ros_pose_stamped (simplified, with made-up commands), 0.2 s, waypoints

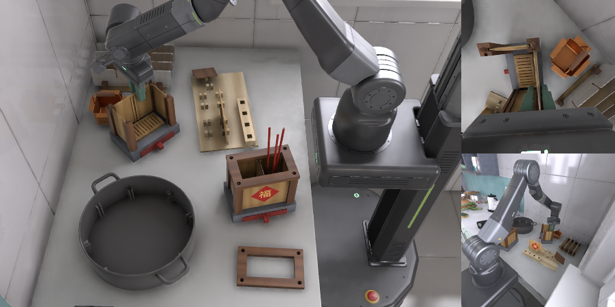R 641 -61 924, 0 -1 -100, 70 -72 0, 15. Camera 393 872 1893, 0 -61 -79, -100 -2 1
pose: {position: {x: 0.6410, y: -0.0606, z: 0.9245}, orientation: {x: 0.927, y: 0.376, z: -0.002, w: 0.003}}
gripper: {position: 0.0152}

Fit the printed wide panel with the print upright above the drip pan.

pose: {position: {x: 0.6402, y: -0.0607, z: 0.9371}, orientation: {x: 0.926, y: 0.378, z: -0.002, w: 0.003}}
